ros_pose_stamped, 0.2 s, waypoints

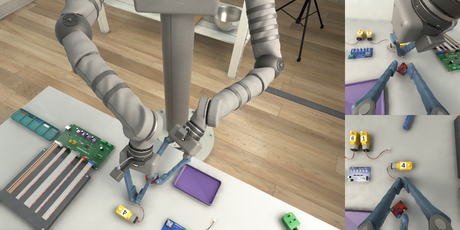R 728 -51 19, 41 -10 -91, -24 -97 0, 0. L 661 -3 34, 63 -58 -51, -68 -73 0, 31. Camera 957 89 724, -61 -8 -79, -11 99 -1
right_pose: {position: {x: 0.7280, y: -0.0515, z: 0.0191}, orientation: {x: 0.969, y: -0.120, z: 0.213, w: 0.027}}
right_gripper: {position: 0.0000}
left_pose: {position: {x: 0.6611, y: -0.0034, z: 0.0342}, orientation: {x: 0.809, y: -0.317, z: 0.461, w: 0.180}}
left_gripper: {position: 0.0306}

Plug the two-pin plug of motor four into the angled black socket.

right_pose: {position: {x: 0.7280, y: -0.0515, z: 0.0231}, orientation: {x: 0.969, y: -0.120, z: 0.213, w: 0.027}}
left_pose: {position: {x: 0.6611, y: -0.0034, z: 0.0342}, orientation: {x: 0.809, y: -0.316, z: 0.461, w: 0.180}}
left_gripper: {position: 0.0000}
